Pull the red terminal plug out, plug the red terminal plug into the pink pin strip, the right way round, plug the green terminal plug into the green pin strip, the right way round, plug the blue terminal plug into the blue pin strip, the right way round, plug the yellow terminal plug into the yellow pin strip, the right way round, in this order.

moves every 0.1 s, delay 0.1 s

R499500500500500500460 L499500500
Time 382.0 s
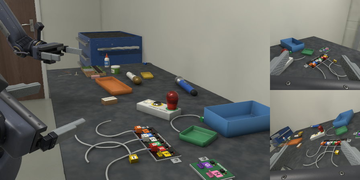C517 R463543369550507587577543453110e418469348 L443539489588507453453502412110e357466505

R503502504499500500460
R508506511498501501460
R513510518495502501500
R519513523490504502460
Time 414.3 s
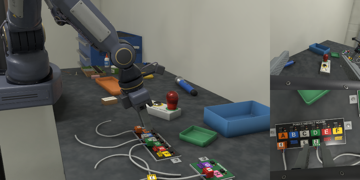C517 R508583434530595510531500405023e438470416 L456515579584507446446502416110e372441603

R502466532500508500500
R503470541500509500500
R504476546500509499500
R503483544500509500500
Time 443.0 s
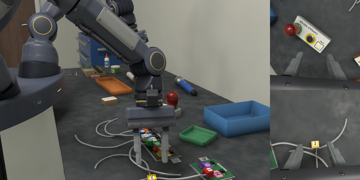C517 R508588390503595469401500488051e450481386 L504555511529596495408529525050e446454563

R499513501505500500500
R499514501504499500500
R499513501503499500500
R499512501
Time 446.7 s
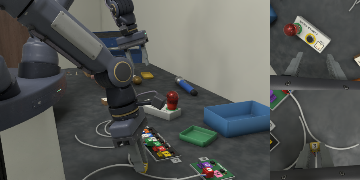C517 R502590390527596495474502403020e434481369 L504555511529596495408529526050e446454563

R495497500498483497500
hold
hold
hold
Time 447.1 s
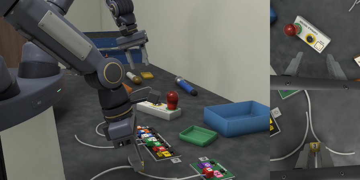C517 R501589390532595499495500400020e429481366 L504555511529596495408529526050e446454563

R502496509500497500500
R506493519500494500500
R509493528500490501500
R511494534500486501500
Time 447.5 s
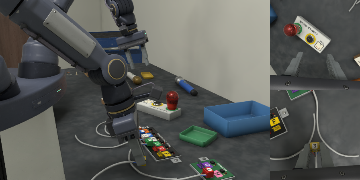C517 R502588393531595500499500400020e431480367 L504555511529596495408529526050e446454563

R512497535500484500500
R512499535500484500500
R510502529500488499500
R508504525500490499500
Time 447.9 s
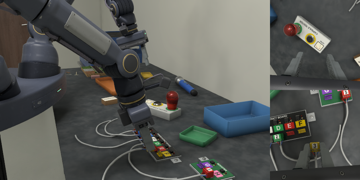C517 R508587410530595507524500403020e437484370 L504555511529596495408529526050e446454563

R506504519500493500500
R504504514500496500500
R502502508
hold
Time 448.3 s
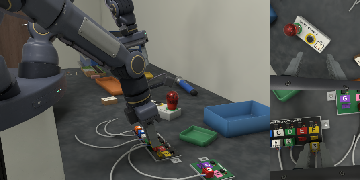C517 R511589417529595510533500405020e443487373 L504555511529596495408529526050e446454563

hold
hold
R501501500500499500500
R503503501
R504505501
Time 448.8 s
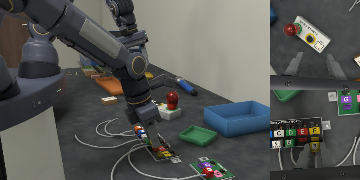C517 R512590418529595510533500406020e444488373 L504555511529596495408529526050e446454563

R503505501500499500500
R502505501
R501504501
R501504501500500500500
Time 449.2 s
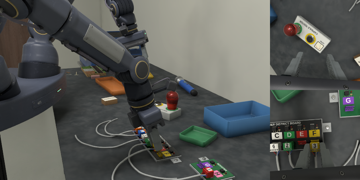C517 R513592418529595511534500406020e445490374 L504555511529596495408529526050e446454563

R500504500
R499504500
R499503500
R499504500
